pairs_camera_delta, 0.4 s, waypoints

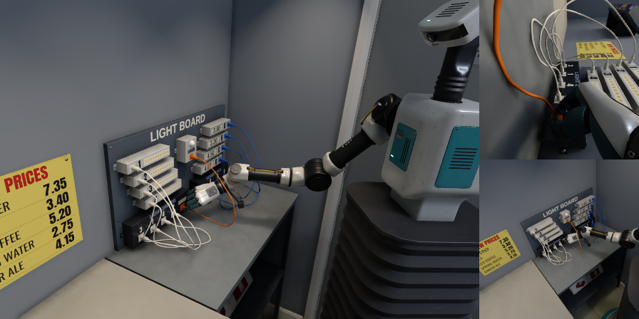R -201 191 1244, -78 45 44, -43 13 -89, 2, tips 21 35 124, 16 61 126, 6 44 71, -10 41 62, -22 39 57. Base. Camera 701, 6 -92 -38

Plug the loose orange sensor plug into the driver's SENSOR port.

position x=+15 y=-8 z=-11 rotation rx=+0.1 ry=+0.0 rz=+0.1 grip=+11 thumb thumb_x=-5 thumb_y=-8 thumb_z=+1 index index_x=-1 index_y=+6 index_z=+0 middle middle_x=+0 middle_y=+0 middle_z=+3 ring ring_x=+0 ring_y=+0 ring_z=+2 little little_x=+0 little_y=+0 little_z=+2
